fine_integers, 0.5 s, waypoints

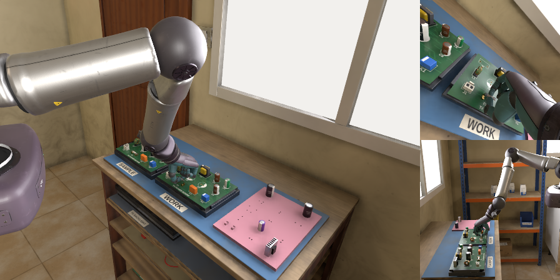R 521 202 850, 0 0 -100, 95 32 0, 0, tips 17 37 106, 19 54 108, 7 45 64, -10 42 58, -22 41 52. Camera 215 -527 1407, 43 78 -45, 89 -46 6
52057,20162,84964,18348,25477,36,0,1746,3679,10609,1887,5373,10763,657,4460,6449,-963,4178,5766,-2173,4107,5236

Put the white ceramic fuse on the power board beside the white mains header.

51958,19967,84219,18256,25584,144,16,1783,4005,10457,1961,5027,10582,654,4413,6493,-969,4157,5785,-2117,4027,5308
